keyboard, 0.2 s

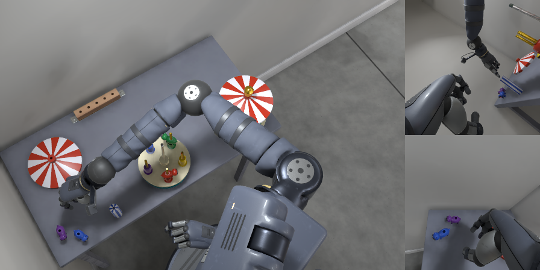R -315 1316 260, 4 97 -23, -100 4 0, 21, tips 15 22 124, 15 72 126, 6 43 74, -10 40 66, -22 39 59. L -36 1286 171, -79 60 -15, 62 75 -24, 25, tips 16 -19 107, 17 -75 107, 6 -43 74, -10 -40 66, -21 -39 59. Base. Camera 2216, 4 94 35, 100 -4 0

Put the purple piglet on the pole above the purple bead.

R> a19 f14 s16 q8 j1 L> x1
